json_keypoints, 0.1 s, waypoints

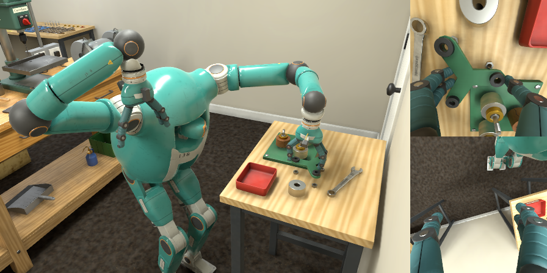R 281 -299 1161, 0 0 -100, 0 100 0, 126, tips 0 -75 146, 12 74 147, -12 74 147. L 526 189 904, -3 1 -100, -97 -25 3, 88, tips 0 54 145, 12 -51 147, -12 -51 147. Base. Camera 957 -749 1591, -61 62 -50, 73 68 -5
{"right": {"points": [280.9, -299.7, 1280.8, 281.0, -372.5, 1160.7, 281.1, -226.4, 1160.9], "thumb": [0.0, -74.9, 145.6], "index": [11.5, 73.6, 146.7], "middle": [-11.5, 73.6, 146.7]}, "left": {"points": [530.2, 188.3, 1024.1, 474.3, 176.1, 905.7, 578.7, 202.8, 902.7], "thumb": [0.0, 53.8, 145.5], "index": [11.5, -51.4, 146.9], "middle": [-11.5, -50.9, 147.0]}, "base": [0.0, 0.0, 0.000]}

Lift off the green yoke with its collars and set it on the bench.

{"right": {"points": [280.0, -300.1, 1281.0, 280.0, -373.1, 1161.0, 280.1, -227.0, 1161.0]}, "left": {"points": [530.7, 184.2, 1013.7, 483.9, 173.2, 894.2, 574.5, 196.5, 893.2], "thumb": [0.0, 29.3, 143.8], "index": [11.5, -33.7, 146.1], "middle": [-11.5, -31.4, 146.1]}, "base": [0.1, 0.2, 0.000]}
